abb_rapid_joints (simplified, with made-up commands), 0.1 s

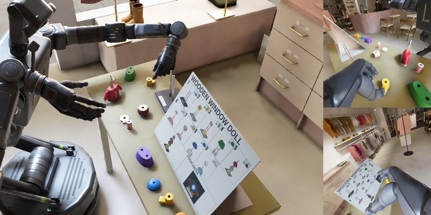R joints 128 75 -49 142 -101 101 -42, 421 -256 352, 70 52 -49, 58 -81 -3, 96, tips 15 -12 123, 21 106 124, 4 106 125, -13 107 122, -28 104 102. L joints 95 30 -59 47 112 -111 -53, 575 217 72, -49 -2 -87, -3 100 0, 28, tips 15 -17 124, 15 -76 125, 6 -43 74, -10 -40 66, -21 -39 60. Torso joints 108. Base. Camera 647 -947 982, -2 72 -70, 100 4 1
T_ROB_R: MoveAbsJ [127.9,74.5,-48.9,142.5,-101.1,100.7,-42.5], v10, fine, tool0;
T_ROB_R: g_MoveTo 96.0;
T_ROB_R: Set_thumb [14.9,-12.0,123.1];
T_ROB_R: Set_index [21.1,105.6,124.2];
T_ROB_R: Set_middle [3.9,106.3,125.3];
T_ROB_R: Set_ring [-12.6,106.7,121.6];
T_ROB_R: Set_little [-28.2,104.3,102.2];
T_ROB_L: MoveAbsJ [95.5,29.9,-59.4,47.2,112.2,-110.9,-52.5], v10, fine, tool0;
T_ROB_L: g_MoveTo 28.0;
T_ROB_L: Set_thumb [15.2,-16.8,124.5];
T_ROB_L: Set_index [15.2,-76.1,125.1];
T_ROB_L: Set_middle [6.4,-43.5,74.3];
T_ROB_L: Set_ring [-9.9,-40.1,66.1];
T_ROB_L: Set_little [-21.3,-38.8,60.0];
Set_torso [107.6];
Set_base [0.0,0.0,0.0];

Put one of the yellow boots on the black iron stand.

T_ROB_R: MoveAbsJ [127.8,74.5,-48.9,142.5,-101.1,100.7,-42.4], v10, fine, tool0;
T_ROB_L: MoveAbsJ [93.6,31.5,-59.5,51.3,112.4,-109.1,-52.0], v200, fine, tool0;
T_ROB_L: g_MoveTo 21.2;
T_ROB_L: Set_thumb [15.7,-23.8,124.0];
T_ROB_L: Set_index [15.7,-70.1,124.6];
T_ROB_L: Set_middle [6.3,-42.8,74.4];
T_ROB_L: Set_ring [-9.9,-40.1,65.5];
T_ROB_L: Set_little [-20.6,-38.8,60.0];
Set_base [0.0,-0.2,0.0];
